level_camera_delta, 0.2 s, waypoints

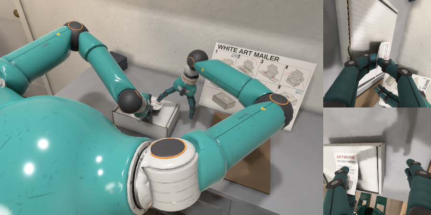R 90 599 681, -22 97 8, 92 23 -33, 126, tips 0 -75 146, 12 74 147, -12 74 147. L -23 585 651, 20 70 68, 20 -71 68, 0, tips 0 7 144, 12 -5 146, -12 -7 146. Base. Camera 1503, 3 67 75, 100 -5 0

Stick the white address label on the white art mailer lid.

R466526518500500500500t500500500i500499500m500500500 L500516498500500500500t500490495i500508496m500506498 B499500500
